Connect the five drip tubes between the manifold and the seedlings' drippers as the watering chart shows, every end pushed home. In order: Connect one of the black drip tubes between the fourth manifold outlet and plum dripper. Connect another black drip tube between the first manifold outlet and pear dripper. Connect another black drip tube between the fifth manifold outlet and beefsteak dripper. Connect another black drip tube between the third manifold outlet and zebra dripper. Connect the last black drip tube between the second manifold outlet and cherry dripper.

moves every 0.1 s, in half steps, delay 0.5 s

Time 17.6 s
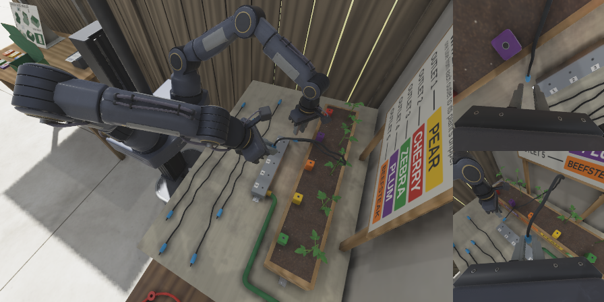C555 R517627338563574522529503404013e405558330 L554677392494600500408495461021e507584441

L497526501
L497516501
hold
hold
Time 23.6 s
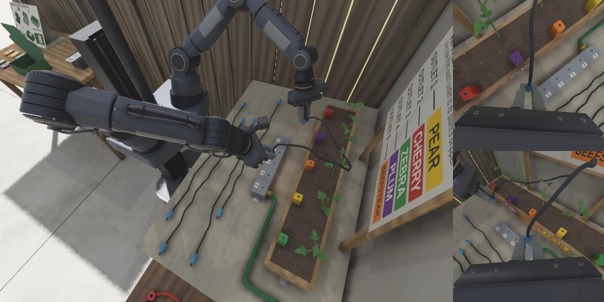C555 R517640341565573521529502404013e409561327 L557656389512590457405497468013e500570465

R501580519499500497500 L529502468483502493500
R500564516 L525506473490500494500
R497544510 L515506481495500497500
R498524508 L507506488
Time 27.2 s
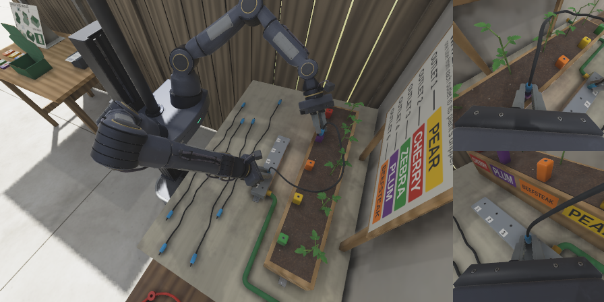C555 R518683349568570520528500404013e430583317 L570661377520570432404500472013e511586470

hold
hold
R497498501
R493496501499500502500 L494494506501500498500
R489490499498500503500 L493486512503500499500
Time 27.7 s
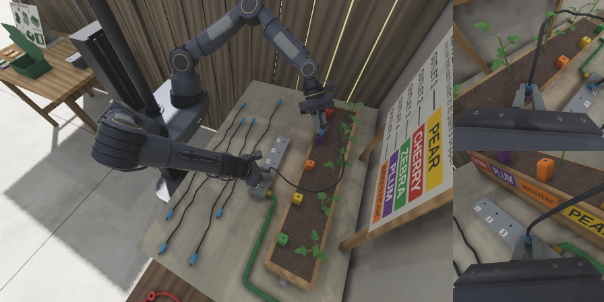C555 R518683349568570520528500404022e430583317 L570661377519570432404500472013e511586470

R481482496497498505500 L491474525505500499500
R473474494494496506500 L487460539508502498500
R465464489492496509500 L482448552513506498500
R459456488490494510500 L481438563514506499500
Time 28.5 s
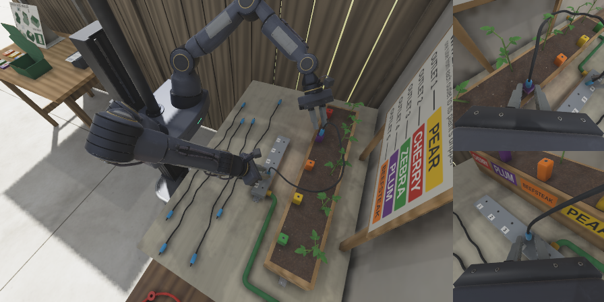C555 R514680348565574519530498405025e426575321 L568655383520573435404502473025e506578474

R455474486479486525500 L465490558533512498500
R455476486478486527500 L465494558533512498500
R455476486477486528500 L462496559536514497500
R457476487477486528500 L465498558536514497500
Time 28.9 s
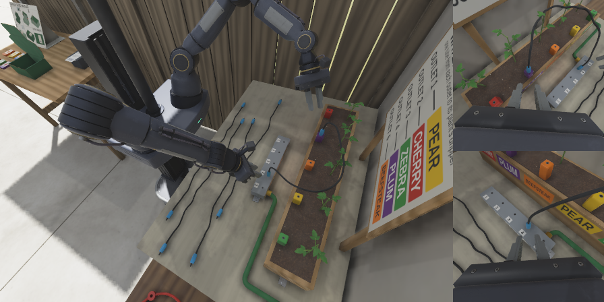C555 R505671345556582515536493407025e420563329 L564644396518582445402507479025e497567478

R458482485477486528500 L466504556536514497500
R462492485478488527500 L470514552534514496500
R468502484476486526500 L475524548537514496500
R473514482476486526500 L480536544537512496500
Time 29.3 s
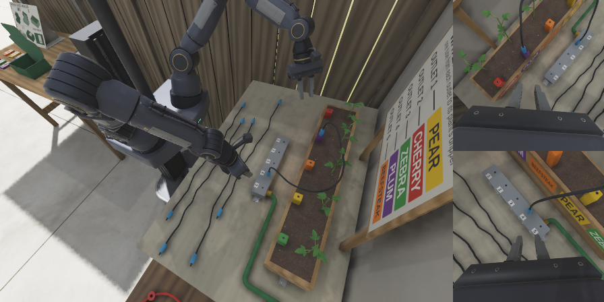C555 R496666342538592507546487412025e417556339 L557642409515592464401513490025e490561478

R477522480477488528500 L483546541534512496500
R479526481477488528500 L486552540534514496500
R479526481477486528500 L487554539536514497500
R480526479478486527500 L485550538534512496500
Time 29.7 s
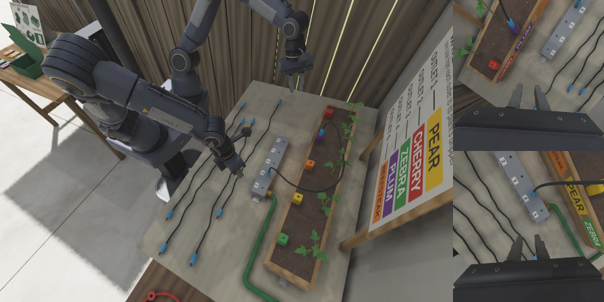C555 R488663339519598494558484420025e418553345 L550644420515598487401516504025e486557476

R480526479478486527500 L485550538534512496500e524518470
R480526479476486526500 L487552539536514497500
R481524480476486526500 L487552539537514496500
R481524480475486527500 L487550539535514495500
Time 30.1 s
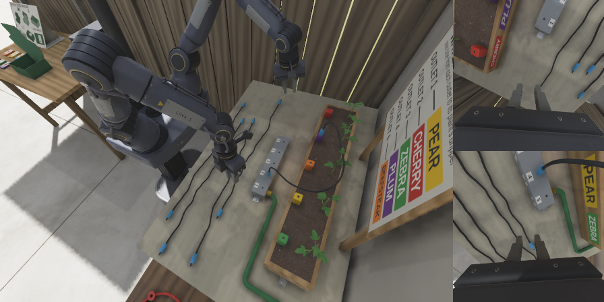C555 R483668335501598479569484429025e428556350 L548654429518598511403516518025e488558470

R481524480478486527500 L486548536534512496500
R481524480478486527500 L487550539534512496500
R483522481479488525500 L490544534532512495500
R484520484480490523500 L489540531530512496500
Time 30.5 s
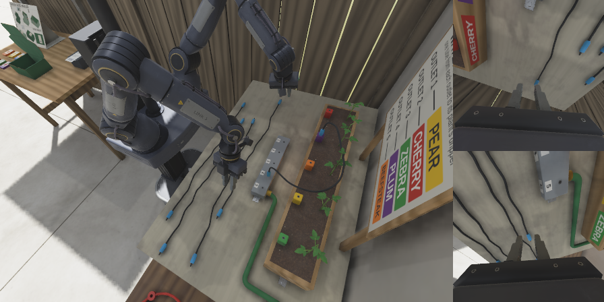C555 R479673330486592463578487439025e438561355 L545665437522592533406512531025e493562463

R486514488486490517500 L492530523524510498500
R490508490489494512500 L493520517516506500500
R494504494493496508500 L492512509510502499500
hold
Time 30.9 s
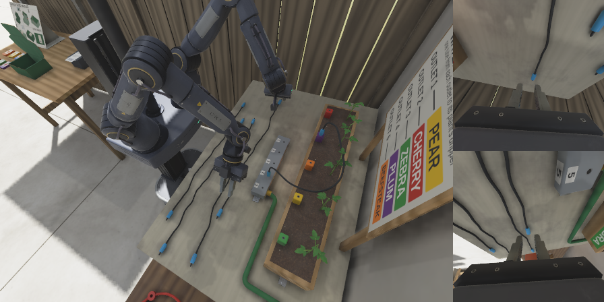C555 R476678326473580447585494448025e448568361 L543675445529580552409506541025e498568453

hold
R497500501
hold
hold
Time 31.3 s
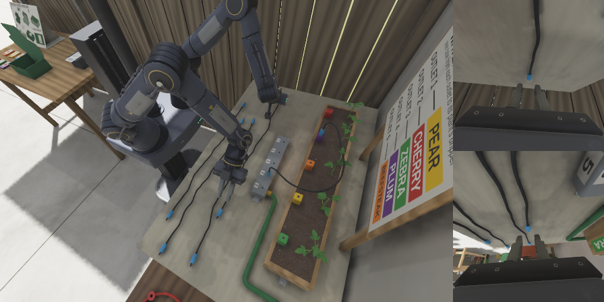C555 R474681324467571437589500454025e453573365 L542681449533571562412500547025e500573447

hold
R497500501
hold
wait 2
R495506493 L502506508
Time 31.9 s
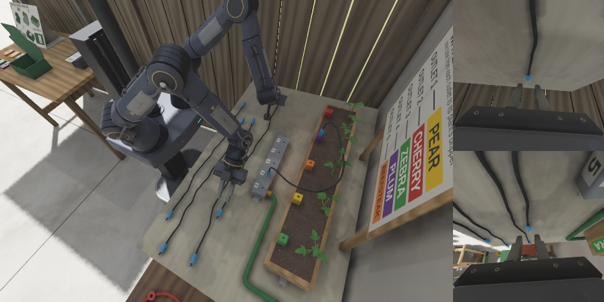C555 R474682324467571437589500454025e453573365 L542682449533571562412500547025e500573447

R491514483 L509514517
R484524472 L515522527
R481530469 L516528532
R483530470 L513530530
R488526477 L510526522
R490522485 L507522516
R493520489 L503520511
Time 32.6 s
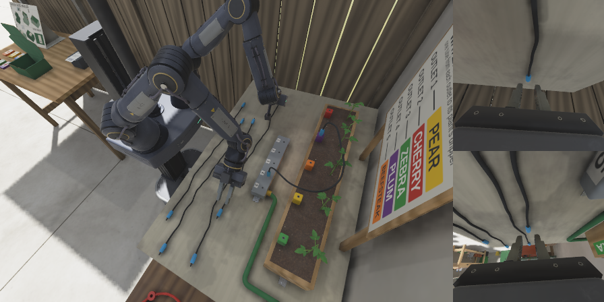C555 R472685321467571437589500454025e454574363 L544685452533571563412500547025e502575447

R495516493 L502516508
R496512495 L501510505
hold
R497502498
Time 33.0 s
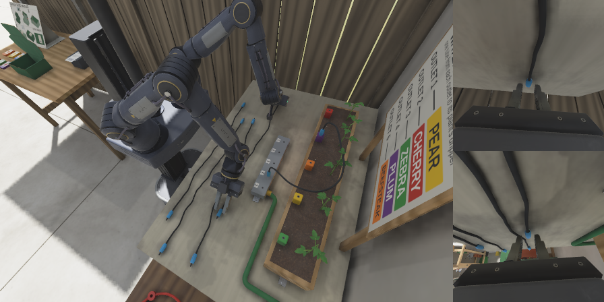C555 R470691316467571437589500454025e456578361 L546691458533571563412500547025e505579448

R497502498501500498500
R497502498501500498475 L497500501500500500475
hold
hold
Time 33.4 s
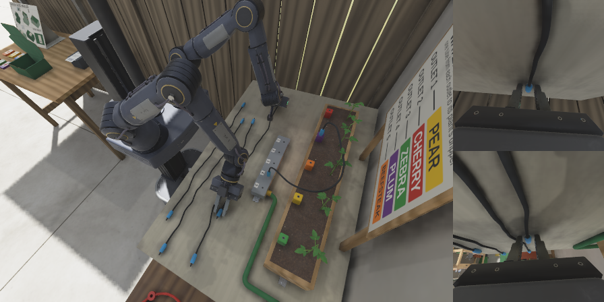C555 R469693315467571437589500454025e457580360 L547693459534571562412500547024e506580448

hold
hold
hold
R498498499 L498496499497500501500
R498490499502500497500 L499488497495498501500
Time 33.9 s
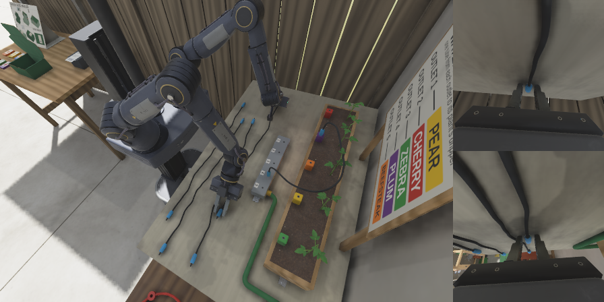C555 R469693315468571437589500454015e457580360 L547693459533571563412500547013e506580448

R500474500507504492500 L498474496490496501500
R501458503511508488500 L495458493485494503500
R501446505516510484500 L493446489477492503500
R503436506521512480500 L492434486472488505500
R504430509525514477500 L490428481468486507500
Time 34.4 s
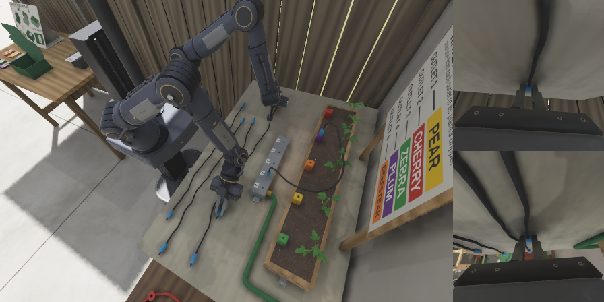C555 R469693314468571437589500454013e456579360 L547693459533571562412500547012e506579449

R505432512525514477500 L487430474468486507500
R509432517524514474500 L489430464467486506500
R513432521524516474500 L488428452467486506500
R514430524526516475500 L491428442465484505500
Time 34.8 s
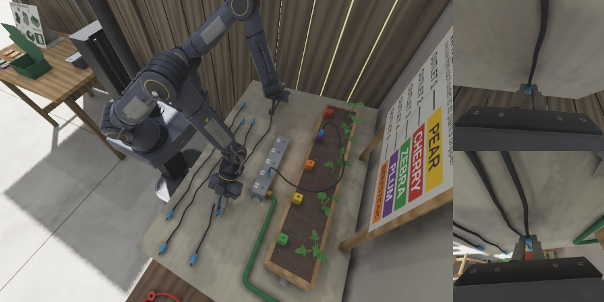C555 R470684315472579446586496449013e445567354 L546684457529580553409504542012e500569459

R516430525526516475500 L495428435465484505500
R516434525523516476500 L496430434467484506500
R520434525523516476500 L500430431467486506500
R525432521523516476500 L500432431467486506500
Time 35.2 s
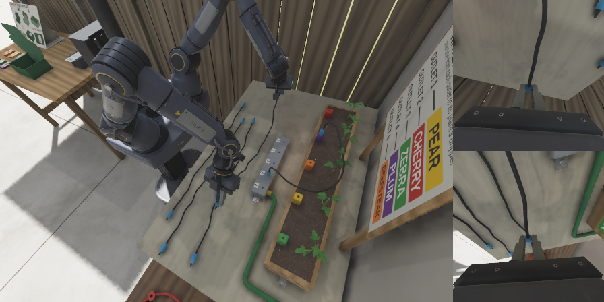C555 R472670318483591463579490439013e428557348 L544669450520591536405508531012e491560470

R532432516526516475500 L502432432467484506500
R545432510526516475500 L501430429467484506500
R555434504524516474500 L500430431467484506500
R563436499523516476500 L501434434466484504500
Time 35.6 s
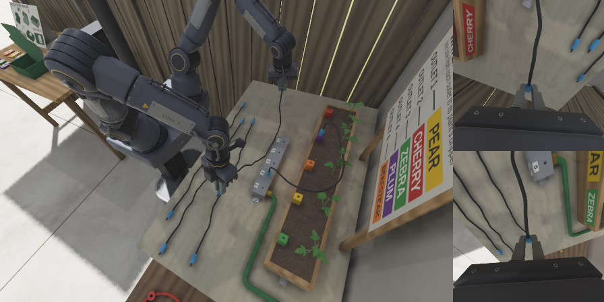C555 R475655323496598481569489429013e413551345 L543654437513598514402510518012e485557475

R568438497524516474500 L501438434466484504500
R569448496522516473500 L501446434466484504500
R570458494520516472500 L501456434466484504500
R567468495520518472500 L500468436466484504500
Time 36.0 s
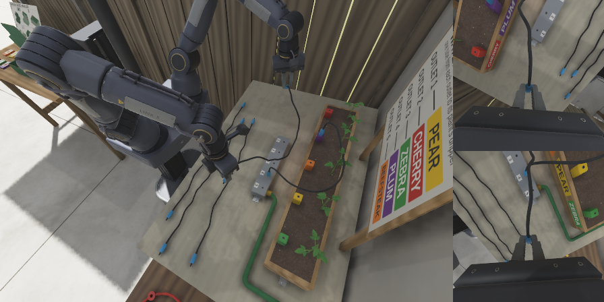C555 R484641326513599498558491419013e407550344 L544640422508599491400508505012e483555476

R567478495520516472500 L499478437465484501500
R567488495519516471500 L497488441466486499500
R568494493519516471500 L494494441466486499500
R573496489518514473500 L495500449469486498500
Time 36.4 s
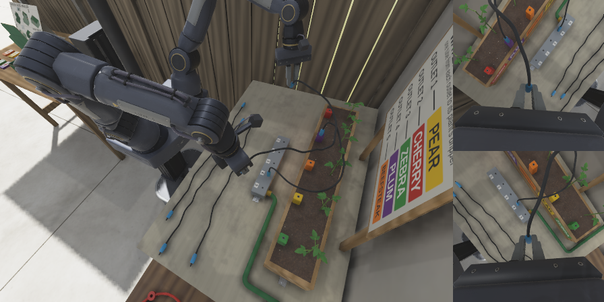C555 R498629325531594511547495412013e408552341 L544628408507595468401505491012e482555477

R574502482513512477500 L494504458473488499500
R574510475508508482500 L493520471480492498500
R569518472505504487500 L490540485488496498500
R556532474500502491500 L491564495492498498500
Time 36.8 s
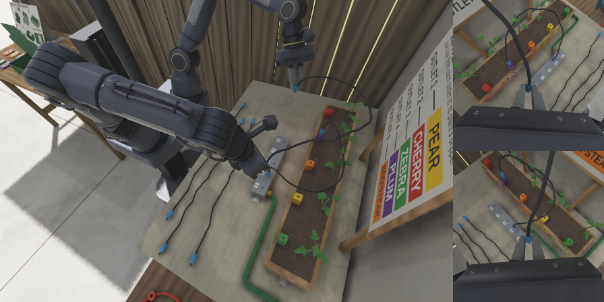C555 R513626324550584519536500407013e412555336 L544624395511584448402500479012e483555479

R540542482499502495500 L490586501495500497500
R523548488498502496500 L490602506498500496500
R508550493498500496500 L490604506
R500550500498500496500e512518491 L490600506499500497500
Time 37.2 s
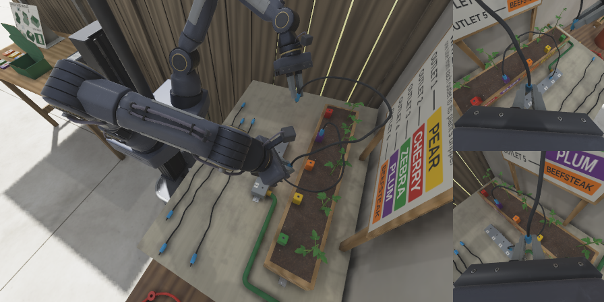C555 R529627319563574522529503404013e421563331 L543627387516574435404497472012e484557480

R497546501499500497500 L490596506499500497500
R498540503499500497500 L490586506499500497500
R497532501 L493568505499500497500
R496524502 L494552503499500497500
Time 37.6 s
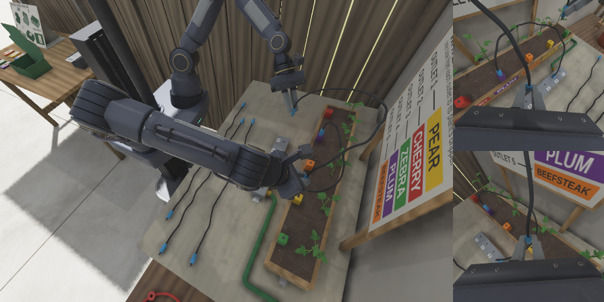C555 R536636315566572521528502404013e427570327 L542646387518572433404498472012e493564480

R497516501 L495534501
R497508501498500499500 L497516501
hold
L499500502
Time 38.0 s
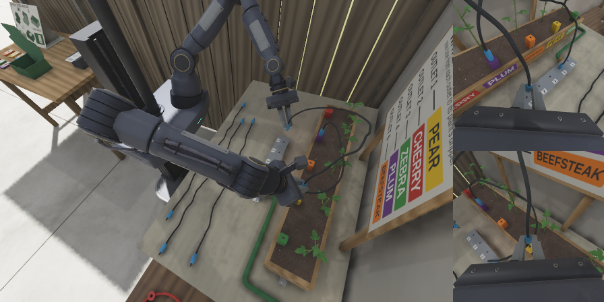C555 R537645315568571520528501404013e428573325 L540665387519571432404499472012e502574481

hold
hold
hold
hold
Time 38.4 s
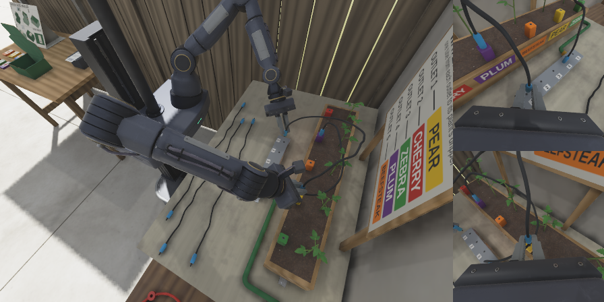C555 R536649316568571520528500404013e428573324 L540671388519571432404500472012e505577481

hold
hold
hold
R499508502 L498508499
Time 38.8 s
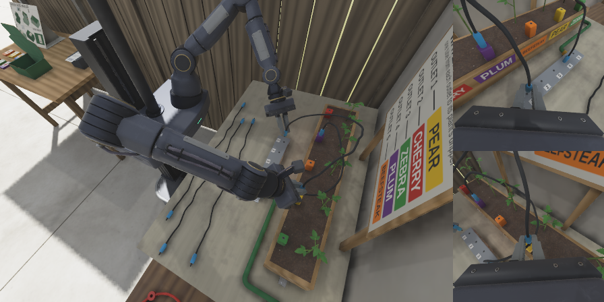C555 R536649316568571520528500404013e428573324 L540672388520571432404500472012e505577481

R499518502 L500518500
R499528502 L500528500
R499530502 L499530502
R499528502 L497528501
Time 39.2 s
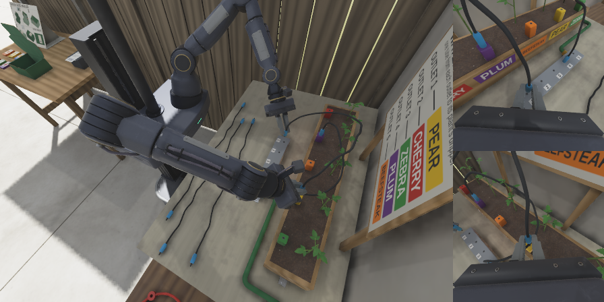C555 R536649316568571520528500404013e428573324 L540672388520571432404500472012e505577481

R497522501 L499522502
R496520502 L497520501
R497518501 L498516499
R499516502 L498516499
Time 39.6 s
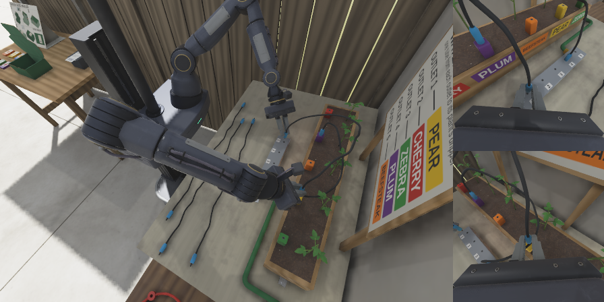C555 R537653316568571520528500404013e430576323 L540676388519571432404500472012e507582481

R497520501 L499520502
R499524502 L500522500
R499524502 L500524500
L500520500
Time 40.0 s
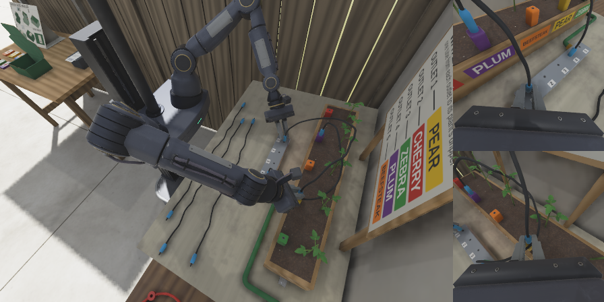C555 R537658316568571520528500404013e430578321 L540681388520571432404500472012e510585481

R499510502 L499510502
R499504502 L497504501
R499502502 L497500501
R497500501
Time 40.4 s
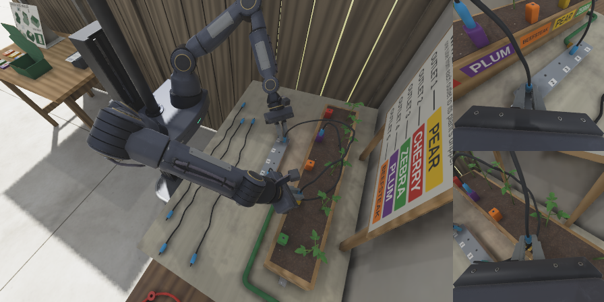C555 R537660316569570519528499404013e430580320 L540683388520570431404500472012e511588482

hold
hold
hold
hold
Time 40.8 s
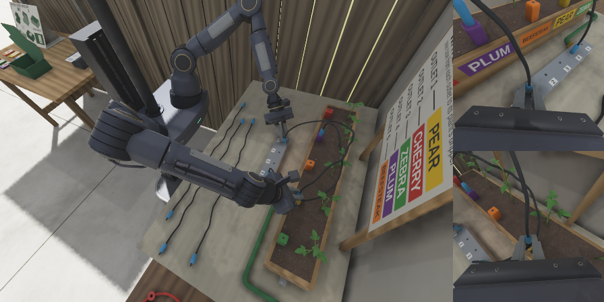C555 R537660316568570520528500404013e431580321 L540683388520570432404500472012e511588481

hold
R499500502500500500512 L499500502500500500512
hold
hold
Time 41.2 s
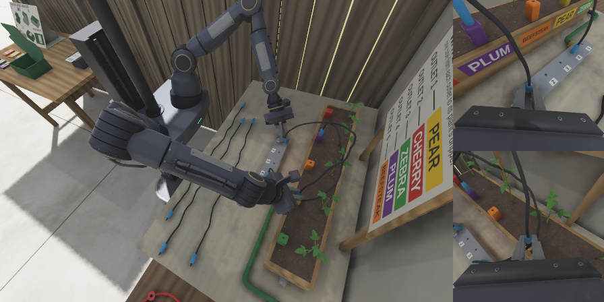C555 R537660316568570520528500404013e430580321 L540683388520571432404500472012e511587481

hold
hold
R498500499 L498498499
R495496497 L497494501
R487488495499500502500 L496490507503502499500
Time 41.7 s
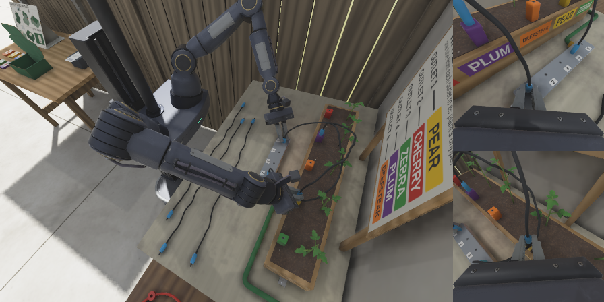C555 R537660316568570520528499404013e430580321 L540683388520570432404500472012e511588481

R473474494497498505500 L493482517505502499500
R459456491494496506500 L491472527507502499500
R446446485492494507500 L486464536512504500500
R435438481490494510500 L485458542514506499500
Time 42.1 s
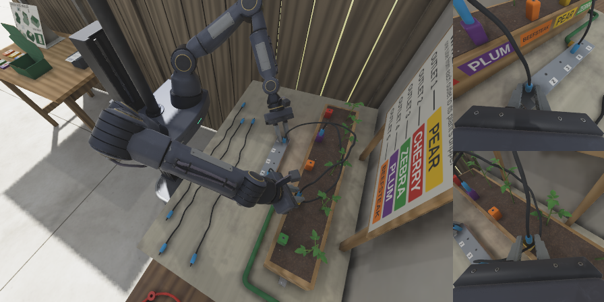C555 R537661316568570520528500404025e430579321 L540684388520571432404500472024e511587481

R430442481489492515500 L480456539517506498500
R428450482486490517500 L476460539522506498500
R422464479482488520500 L468466532528508500500
R423480482480486523500 L464472528531510499500
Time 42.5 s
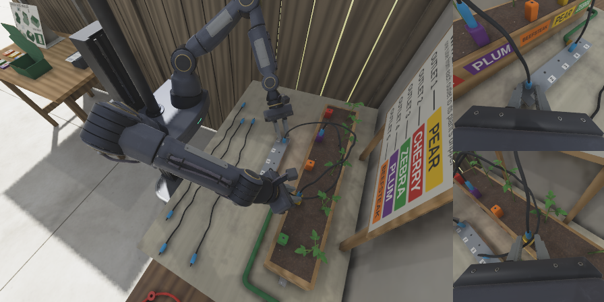C555 R530654314565573519530498405025e424572323 L539679392519573435404501473024e506579482

R424490484478486527500 L460474526533512498500
R426496485475486527500 L459476527535512499500
R426496485475484527500 L457476526535512499500
R427498484475484527500 L458478525536512497500
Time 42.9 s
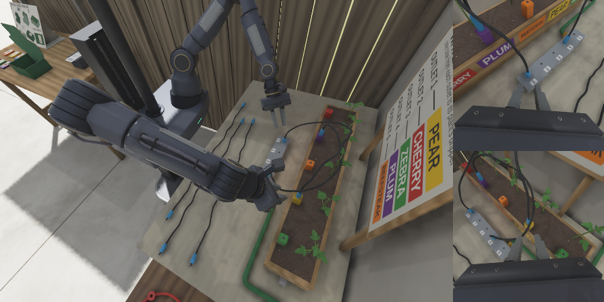C555 R516643310557581516536493407025e416562329 L535671400517581444403506478024e495565478

R427504484475484527500 L459482523536512497500
R434512483476484526500 L465490521536510497500
R436524482475484527500 L470502520536512497500
R443536479475486527500 L475514516536512497500
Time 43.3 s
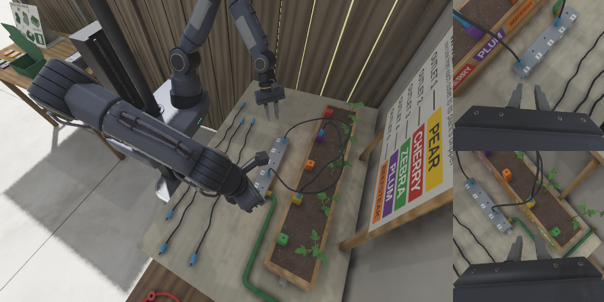C555 R501642307540592506547486413025e411557334 L527666406514592464401510488024e483554469

R449546480475486527500 L478522515535512499500
R452552480476484526500 L479524513535512499500
R453554478476484526500e537506512 L481526512536512497500
R453554478475484527500 L481528512536512497500
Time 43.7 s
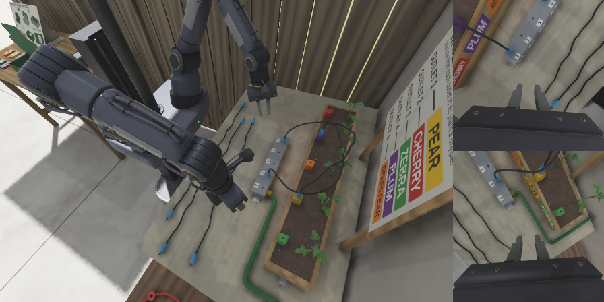C555 R486643303522597494560481422025e409554338 L519663410514598487401514500024e476551461

R455552479475486527500 L482528511536512497500
R455552479476486526500 L481526512534510496500
R453552478475484527500 L481524512536510497500
R453550478475484527500 L482524511535512499500
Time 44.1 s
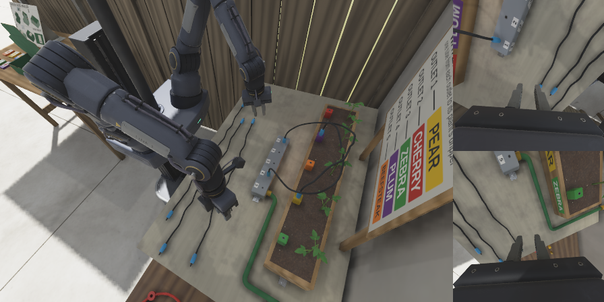C555 R476653298505598478572482433025e414554340 L515667413515598511402514512024e476552449

R455550479476486526500 L482524511533512498500
R455550479476486526500 L482524511533512498500
R458546481477486524500 L482522511533510498500
R464540482479486520500 L485520510529510498500
